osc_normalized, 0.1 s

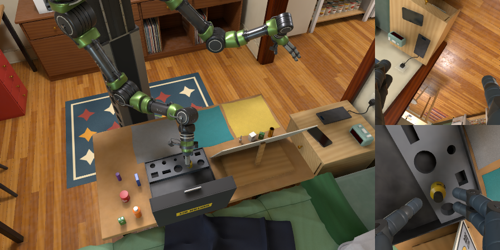R 636 -96 89, -1 2 -100, -74 67 2, 43, tips 0 -31 146, 12 30 147, -12 30 146. L 532 685 224, 33 34 -88, -94 6 -33, 126, tips 0 75 145, 12 -74 147, -12 -74 147. Base. Camera 1204 -511 1198, -51 38 -77, 63 78 -4

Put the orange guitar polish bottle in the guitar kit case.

[0.009, -0.088, 0.043, 0.000, -0.001, -0.020, 0.28, 0.000, 0.000, 0.000, 0.000, 0.000, 0.000, 0.000, 0.000, 0.000, 0.000, 0.000, 0.000, 0.000, 0.000, 0.000, -1.00, 0.000, 0.000, 0.000, 0.000, 0.000, 0.000, 0.000, 0.000, 0.000, 0.000, 0.000, 0.000]
